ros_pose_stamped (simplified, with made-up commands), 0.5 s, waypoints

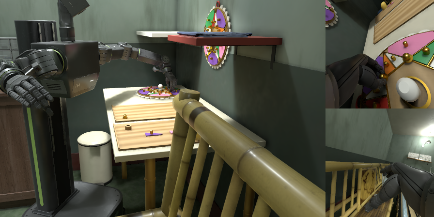R 389 -577 258, 72 1 -69, 53 -65 54, 81, tips 13 -10 103, 18 89 104, 3 90 105, -11 90 102, -24 88 86. L 352 643 33, 1 0 -100, -78 63 -1, 10, tips 12 -26 105, 20 -49 105, 6 -48 105, -8 -34 52, -18 -34 47. Base. Camera 815 -1084 437, -27 92 -29, 96 29 1
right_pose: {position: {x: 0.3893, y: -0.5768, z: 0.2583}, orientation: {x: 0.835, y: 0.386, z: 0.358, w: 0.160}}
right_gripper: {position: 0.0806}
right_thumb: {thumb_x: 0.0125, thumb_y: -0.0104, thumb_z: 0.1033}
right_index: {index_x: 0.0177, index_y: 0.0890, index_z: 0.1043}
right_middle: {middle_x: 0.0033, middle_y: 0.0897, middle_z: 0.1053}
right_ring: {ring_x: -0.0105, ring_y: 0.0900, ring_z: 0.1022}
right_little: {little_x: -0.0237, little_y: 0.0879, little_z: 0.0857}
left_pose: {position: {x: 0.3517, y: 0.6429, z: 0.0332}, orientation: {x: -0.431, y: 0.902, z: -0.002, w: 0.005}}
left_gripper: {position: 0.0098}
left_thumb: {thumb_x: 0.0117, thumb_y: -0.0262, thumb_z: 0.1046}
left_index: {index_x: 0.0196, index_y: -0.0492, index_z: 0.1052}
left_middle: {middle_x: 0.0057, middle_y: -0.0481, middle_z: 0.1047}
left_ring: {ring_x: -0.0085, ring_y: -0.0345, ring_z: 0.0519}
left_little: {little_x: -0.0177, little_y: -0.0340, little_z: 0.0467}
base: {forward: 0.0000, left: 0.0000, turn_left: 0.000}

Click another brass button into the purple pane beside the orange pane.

right_pose: {position: {x: 0.3899, y: -0.5756, z: 0.2588}, orientation: {x: 0.835, y: 0.386, z: 0.357, w: 0.161}}
right_index: {index_x: 0.0178, index_y: 0.0890, index_z: 0.1043}
right_middle: {middle_x: 0.0033, middle_y: 0.0896, middle_z: 0.1053}
right_ring: {ring_x: -0.0106, ring_y: 0.0899, ring_z: 0.1022}
left_pose: {position: {x: 0.3508, y: 0.6432, z: 0.0366}, orientation: {x: -0.431, y: 0.902, z: -0.001, w: 0.003}}
left_gripper: {position: 0.0000}
left_thumb: {thumb_x: 0.0128, thumb_y: -0.0319, thumb_z: 0.1034}
left_index: {index_x: 0.0192, index_y: -0.0474, index_z: 0.1047}
left_middle: {middle_x: 0.0057, middle_y: -0.0466, middle_z: 0.1047}
left_ring: {ring_x: -0.0086, ring_y: -0.0346, ring_z: 0.0517}
left_little: {little_x: -0.0173, little_y: -0.0340, little_z: 0.0466}
